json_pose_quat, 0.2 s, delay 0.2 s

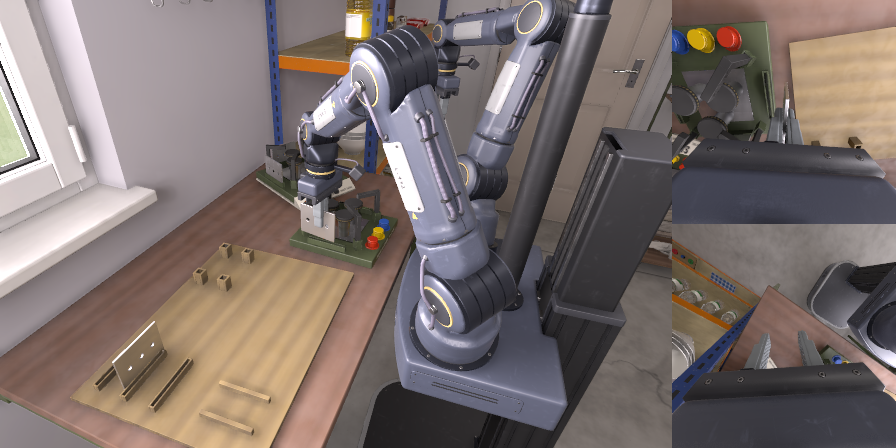R 191 -484 1113, 0 0 -100, -58 82 0, 40. L 387 -30 981, 1 1 -100, 23 97 1, 3. Base. Camera 112 713 1482, 26 -80 -54, -95 -31 2
{"right": {"position": [0.191, -0.484, 1.113], "rotation": [0.000, 0.303, -0.953, -0.001], "gripper": 0.040}, "left": {"position": [0.387, -0.030, 0.981], "rotation": [0.003, 0.117, 0.993, 0.004], "gripper": 0.003}, "base": [0.000, 0.000, 0.000]}

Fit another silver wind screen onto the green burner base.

{"left": {"position": [0.371, -0.061, 0.963], "rotation": [0.001, 0.049, 0.999, -0.001], "gripper": 0.000}}
